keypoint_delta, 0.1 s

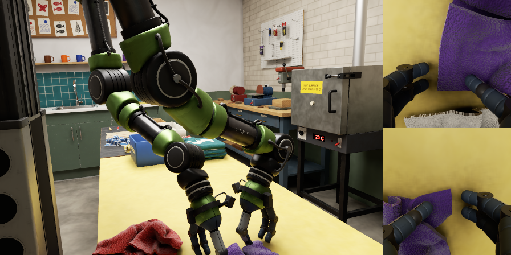R 148 405 660, 3 100 1, 81 -3 58, 35, tips 0 -27 146, 12 26 147, -12 25 147. L 25 408 595, 7 100 2, 47 -2 -88, 45, tips 0 31 145, 12 -30 146, -12 -30 146. Base. Camera 1227, -1 17 99, 100 4 0

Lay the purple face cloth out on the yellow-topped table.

R499506500497499498505499503t500500500i500501500m500500500 L500503500502501495498501503t500500500i500499500m500499500 B500500500
